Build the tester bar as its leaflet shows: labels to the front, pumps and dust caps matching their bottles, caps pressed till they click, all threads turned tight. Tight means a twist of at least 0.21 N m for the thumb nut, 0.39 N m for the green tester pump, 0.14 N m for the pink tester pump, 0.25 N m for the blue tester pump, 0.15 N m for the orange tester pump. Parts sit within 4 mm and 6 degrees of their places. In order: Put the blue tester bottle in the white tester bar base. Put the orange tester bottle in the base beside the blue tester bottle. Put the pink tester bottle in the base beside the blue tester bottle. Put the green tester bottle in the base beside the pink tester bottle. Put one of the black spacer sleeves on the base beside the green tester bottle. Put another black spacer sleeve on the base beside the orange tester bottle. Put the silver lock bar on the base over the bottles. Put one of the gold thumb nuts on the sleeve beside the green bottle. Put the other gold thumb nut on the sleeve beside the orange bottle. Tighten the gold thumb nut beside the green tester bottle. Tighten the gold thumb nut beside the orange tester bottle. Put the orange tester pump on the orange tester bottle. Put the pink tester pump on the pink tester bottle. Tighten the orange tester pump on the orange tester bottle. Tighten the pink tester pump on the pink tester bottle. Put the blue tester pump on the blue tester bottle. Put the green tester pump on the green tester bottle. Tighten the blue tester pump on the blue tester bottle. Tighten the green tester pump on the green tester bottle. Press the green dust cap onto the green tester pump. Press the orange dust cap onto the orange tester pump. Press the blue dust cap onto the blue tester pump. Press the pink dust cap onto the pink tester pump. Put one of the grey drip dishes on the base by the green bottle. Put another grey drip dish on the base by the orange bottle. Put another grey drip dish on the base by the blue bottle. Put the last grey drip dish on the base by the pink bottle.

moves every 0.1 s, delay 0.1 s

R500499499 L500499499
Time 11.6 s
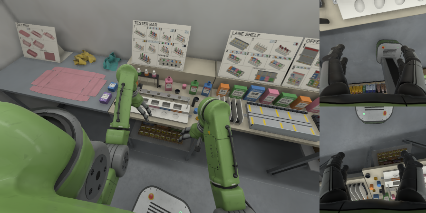C552 R543649311500600500409500542126t518426647i518574647m482574647r482426647e549614240 L470649355500600500591500459126t518574647i518426647m482426647r482574647e462612283

R500497499 L500497499
R500490499e500491500 L500490499e500491500
R500482499e500483500 L500482498e500483500
R500475499e500476500 L500474498e500476500
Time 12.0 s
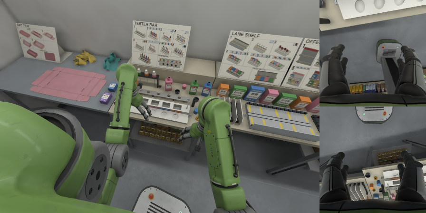C552 R543648311500600500409500542126t518426647i518574647m482574647r482426647e549614240 L470648355500600500591500459126t518574647i518426647m482426647r482574647e462612283

R500473498e500474500 L500472499e500474501
R501475498e500476500 L500475499e500475501
R501477499e500478500 L500477499e500478500
R500480499e500480500 L501480499e500480500
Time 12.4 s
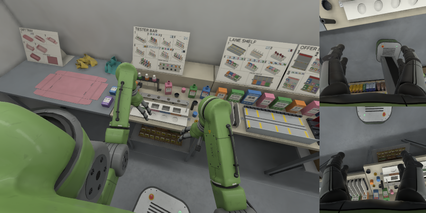C552 R543647311500600500409500542126t518426647i518574647m482574647r482426647e549614240 L470647355500600500591500459126t518574647i518426647m482426647r482574647e462612283

R500485499e500485500 L501486499e500485499
hold
Re501498500 L500498498e499499499
R500500499
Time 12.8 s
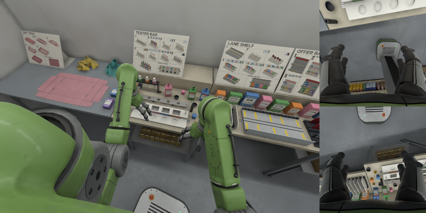C552 R543648311500600500409500542126t518426647i518574647m482574647r482426647e549613240 L470648355500600500591500459126t518574647i518426647m482426647r482574647e462611283

hold
hold
B501501500
B506505503
B514513507
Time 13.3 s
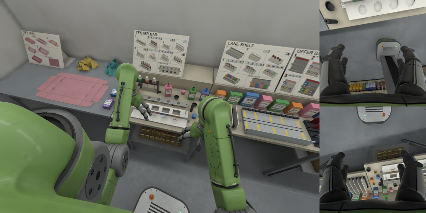C552 R543648311500600500409500542126t518426647i518574647m482574647r482426647e549613240 L470648355500600500591500459126t518574647i518426647m482426647r482574647e462611283

B523522511
B531530514
B537536518
B543542521
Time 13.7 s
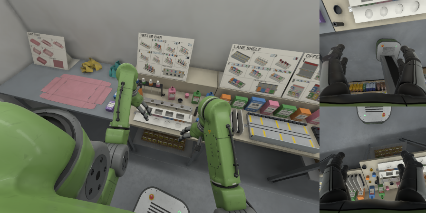C552 R542647313500600501409500542126t518426647i518574647m482574647r482426647e547613242 L469647356500600500591501459126t518574647i518426647m482426647r482574647e461611286

B546545523
B548547523
B548547523
B547546523
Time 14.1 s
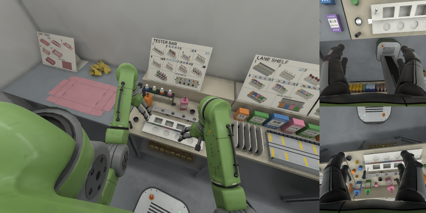C552 R543648311500600500409500542126t518426647i518574647m482574647r482426647e549613239 L470648355500600500591500459126t518574647i518426647m482426647r482574647e462611283

B544543522
B539538519
L500499498 B533532516
B525524512
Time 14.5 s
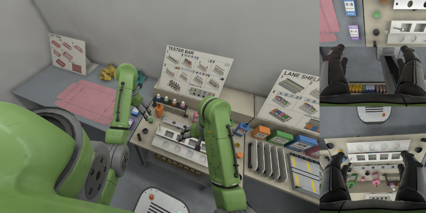C552 R543648311500600500409500542126t518426647i518574647m482574647r482426647e549612238 L470648355500600499591500459126t518574647i518426647m482426647r482574647e462610282

B517516508
B508507504
hold
hold
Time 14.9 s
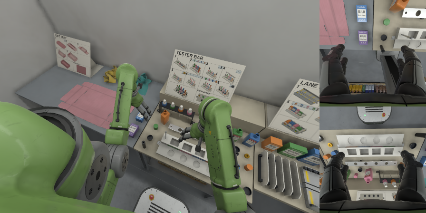C553 R543648310500600500409501542126t518426647i518574647m482574647r482426647e550612237 L470648354500600499591500459126t518574647i518426647m482426647r482574647e463610280

hold
hold
hold
hold
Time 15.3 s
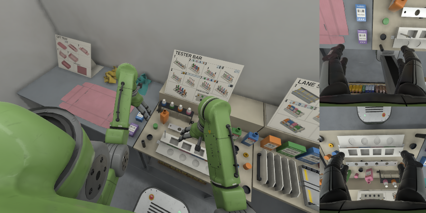C552 R543648312500600500409500542126t518426647i518574647m482574647r482426647e548613241 L470648356500600500591500459126t518574647i518426647m482426647r482574647e462611284

hold
hold
hold
hold
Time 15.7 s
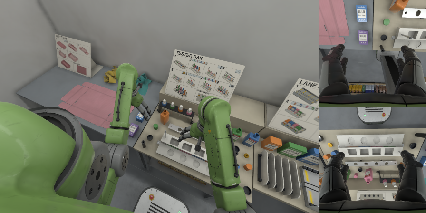C552 R543648311500600500409500542126t518426647i518574647m482574647r482426647e549613239 L470648355500600500591500459126t518574647i518426647m482426647r482574647e462611283

R512500500500499500500t500504500i500496500m500496500r500504500 L501501500500509500500t500495500i500505500m500505500r500495500
R525500501t500510500i500490500m500490500r500510500 L501503502500520500500t500490500i500510500m500510500r500490500
R540500502500498500500t500512500i500488500m500488500r500511500 L502504503500529500500t500488500i500512500m500512500r500488500
R552500502500497500500t500510500i500489500m500489500r500511500 L503504502500535500500t500490500i500511500m500511500r500489500
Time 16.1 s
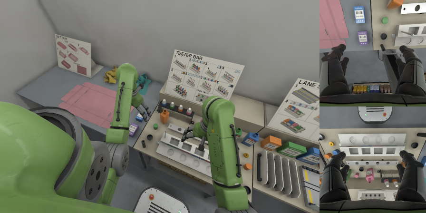C552 R548648312500600500409500541122t518431647i518569647m482569647r482431647e550612240 L470649356500600500585500447121t518569647i518431647m482431647r482569647e462612284

R558499502500496500500t500507500i500489500m500489500r500511500 L503505501500537500500t500493500i500511500m500511500r500489500
R560499502501496499500t500505500i500489500m500489500r500511500 L503505502501538500500t500495500i500511500m500511500r500489500
R560500500501496499500t500505500i500489500m500489500r500511500 L502505502500538500500t500495500i500511500m500511500r500489500
R561501498500496499500t500506500i500489500m500489500r500511500 L502505503500539500500t500494500i500511500m500511500r500489500e501504505
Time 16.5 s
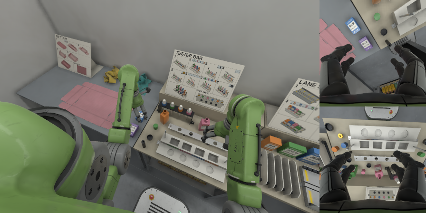C552 R570648313499600500407499536096t518442647i518555647m482555647r482445647e554611242 L471651357500600500547500412096t518558647i518445647m482445647r482555647e463615286

R560503493500496499500t500507500i500489500m500489500r500511500 L502505503500539500500t500493500i500511500m500511500r500489500e501500503
R558506487500496499500t500508500i500489500m500489500r500511500 L502505503500538500500t500492500i500511500m500511500r500489500e500498501
R556509481500496499500t500509500i500490500m500490500r500510500e517507501 L502506502500538500500t500491500i500510500m500510500r500490500e500498501
R555510477501496499500t500509500i500495500m500495500r500505500e517508500 L502505502501538500500t500491500i500505500m500505500r500495500e501499501
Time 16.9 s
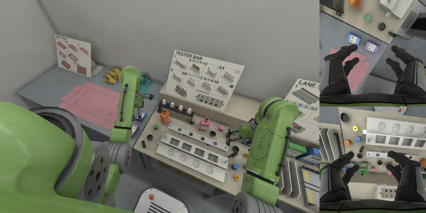C552 R595650310499600500405499530075t518450647i518542647m482542647r482458647e561610245 L472654359500600499492499400075t518549647i518458647m482458647r482542647e463617287

R554511474501496499500t500509500i500496500m500496500r500504500 L502505502501539500500t500491500i500504500m500504500r500496500e501501501
R553512473500496499500t500509500 L502504502500539500500t500495500e501500502
R552515473500497499500t500508499i500485497m500485497r500515497e511501500 L502506502500539500500t500492499i500516497m500516497r500484497e501502503
R548516476500497498500t500501500i500499500m500499500r500501500e519501499 L502506503500539500500t500498500i500501500m500501500r500499500e501501503
